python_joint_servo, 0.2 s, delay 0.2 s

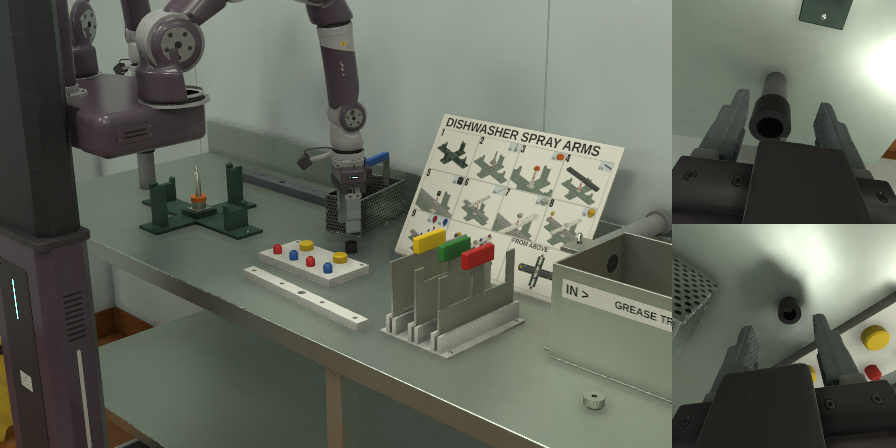R joints 19 46 38 88 2 7 8, 388 -300 843, 0 0 -100, -49 -87 0, 54. L joints 31 29 31 105 1 14 -122, 350 361 949, 1 0 -100, -100 0 -1, 65. Torso joints 816. Base. Camera -941 -1703 1494, 64 70 -32, 73 -68 -2
right.servo_j([0.329, 0.804, 0.664, 1.544, 0.036, 0.127, 0.145])
right.gripper.move(0.054)
left.servo_j([0.542, 0.512, 0.539, 1.836, 0.013, 0.248, -2.130])
left.gripper.move(0.065)
torso.move(0.816)
base.move(0.000, 0.000, 0.000)

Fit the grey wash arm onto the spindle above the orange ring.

right.servo_j([0.342, 0.824, 0.665, 1.529, -0.037, 0.122, 0.216])
left.servo_j([0.541, 0.512, 0.539, 1.836, 0.010, 0.248, -2.126])
